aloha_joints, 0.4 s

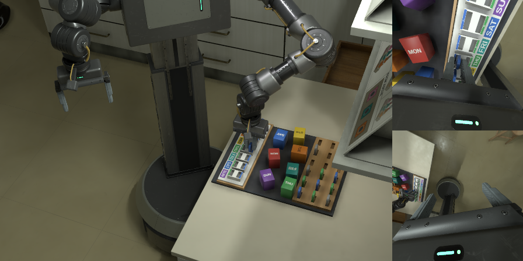R joints 141 27 -135 87 -77 45 136, 542 -327 521, 0 0 -100, 0 -100 0, 110. L joints 75 23 -114 107 -66 -21 137, 407 165 58, 0 0 -100, -59 -81 0, 16. Torso joints 877. Base. Camera 1781 -226 1606, -69 10 -71, 22 97 -7
[1.316, 0.393, -1.983, 1.873, -1.143, -0.373, 2.393, 0.15, 2.463, 0.474, -2.358, 1.514, -1.352, 0.779, 2.380, 1.00, 0.877, 0.000, 0.000, 0.000]

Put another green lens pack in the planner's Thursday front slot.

[1.349, 0.402, -1.967, 1.922, -1.177, -0.354, 2.435, 0.15, 2.463, 0.474, -2.358, 1.515, -1.352, 0.779, 2.380, 1.00, 0.877, 0.000, 0.000, 0.000]
